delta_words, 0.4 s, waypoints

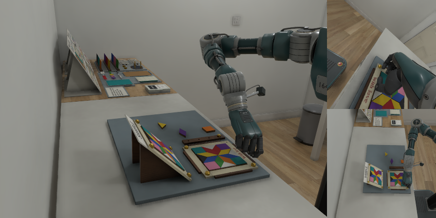R 266 426 721, 0 100 0, 32 0 -95, 14, tips 18 27 106, 18 67 107, 7 43 74, -10 39 65, -22 39 59. Base. Camera 1287, 1 37 93, 100 -2 0

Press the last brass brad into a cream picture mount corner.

R left 58 down 1 away 151 tipaway 0 close 1t500500500i500500500m500501499r500500500l500500500 B500500500
